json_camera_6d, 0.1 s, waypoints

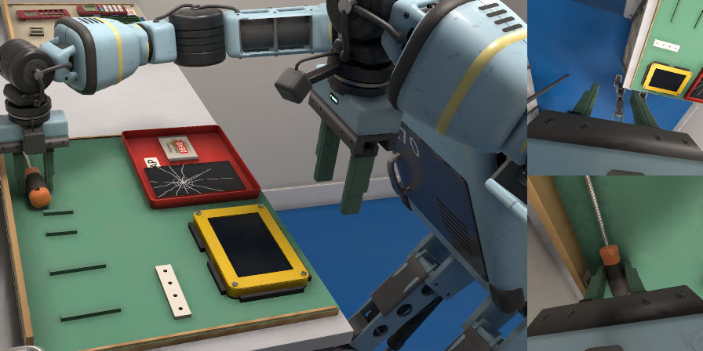R -382 13 1202, -8 87 48, 92 -13 38, 32. L 80 11 783, -12 85 51, -35 -52 78, 56. Base. Camera 708, 13 -85 -52
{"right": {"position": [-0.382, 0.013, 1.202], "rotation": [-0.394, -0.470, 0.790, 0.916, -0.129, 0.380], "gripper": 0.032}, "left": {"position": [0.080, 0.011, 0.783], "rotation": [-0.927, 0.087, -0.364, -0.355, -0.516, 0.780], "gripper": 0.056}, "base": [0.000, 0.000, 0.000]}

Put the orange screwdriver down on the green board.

{"right": {"position": [-0.382, 0.015, 1.204], "rotation": [-0.394, -0.462, 0.795, 0.916, -0.128, 0.380], "gripper": 0.000}, "left": {"position": [0.080, 0.011, 0.784], "rotation": [-0.928, 0.089, -0.363, -0.355, -0.516, 0.780], "gripper": 0.056}, "base": [0.000, 0.000, -0.001]}
